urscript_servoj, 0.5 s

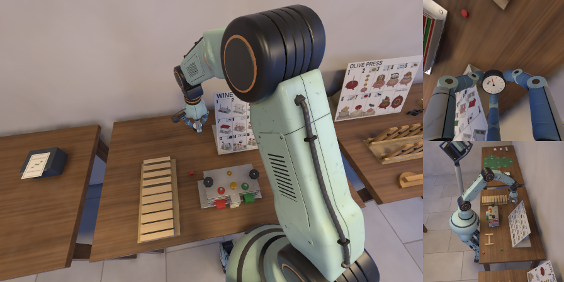R joints -20 36 91 -5 49 19, 513 175 170, 0 -4 -100, 100 7 0, 38, tips 0 -26 146, 23 14 146, -23 14 146. Torso joints 314. Base. Head -10 56. Camera 39 198 754, 55 -10 -83, -17 -98 0
servoj([-0.3427, 0.6237, 1.5962, -0.0848, 0.8554, 0.3321])
rq_move(188)
set_thumb([0.000, -0.026, 0.146])
set_index([0.023, 0.014, 0.146])
set_middle([-0.023, 0.014, 0.146])
set_torso([0.314])
set_base([0.000, 0.000, 0.0000])
set_head([-0.1752, 0.9791])

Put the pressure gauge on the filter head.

servoj([-0.3309, 0.4167, 1.9698, -0.0752, 0.6867, 0.3492])
rq_move(214)
set_thumb([0.000, -0.012, 0.140])
set_index([0.005, 0.003, 0.138])
set_middle([-0.006, 0.005, 0.138])
